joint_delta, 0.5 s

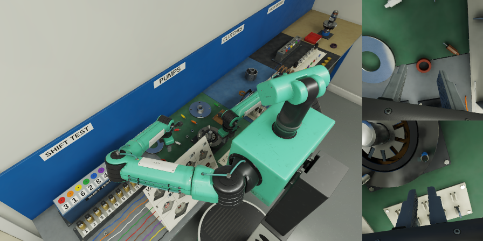R joints 52 47 -92 125 -129 81 90, 367 -173 80, 0 0 -100, -14 -99 0, 16. L joints 83 33 -109 101 -101 69 -38, 545 133 140, 0 0 -100, -94 34 0, 45. Torso joints 837. Base. Camera -68 572 1273, 47 -42 -77, -69 -73 -2

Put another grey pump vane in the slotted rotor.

R442596421587375448449500 L500500500498501500499500 B500500500
